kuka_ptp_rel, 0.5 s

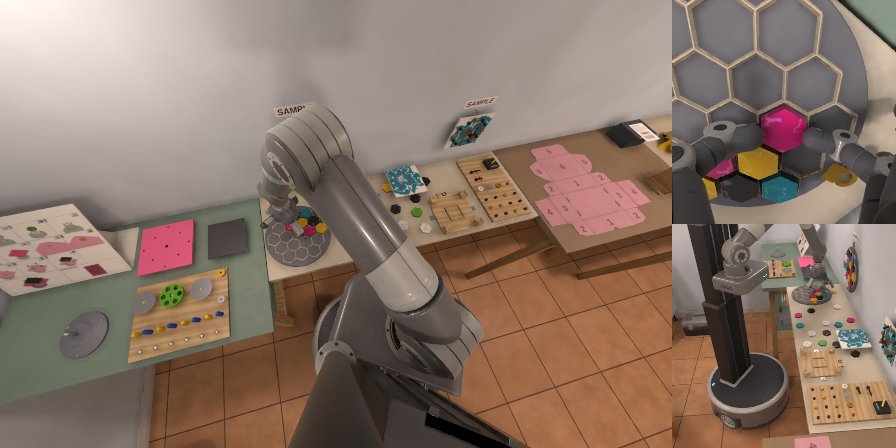R joints -63 51 -1 100 -7 32 -9, 321 491 26, 1 2 -100, 46 89 2, 36, tips 0 -31 158, 30 111 167, 0 28 160, -30 111 167. Torso joints 830. Base. Head 19 64. Camera -1 177 878, 41 14 -90, 32 -95 0

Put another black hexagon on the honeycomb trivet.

PTP_REL {A1 1.94, A2 -4.69, A3 -1.18, A4 3.22, A5 -1.39, A6 3.10, A7 -4.33}
GRIP(46.6)
SET_thumb({thumb_x 0.0, thumb_y -3.8, thumb_z 0.0})
SET_index({index_x 0.0, index_y 11.1, index_z -8.1})
SET_middle({middle_x 0.0, middle_y 5.3, middle_z 0.2})
SET_ring({ring_x 0.0, ring_y 11.1, ring_z -7.9})
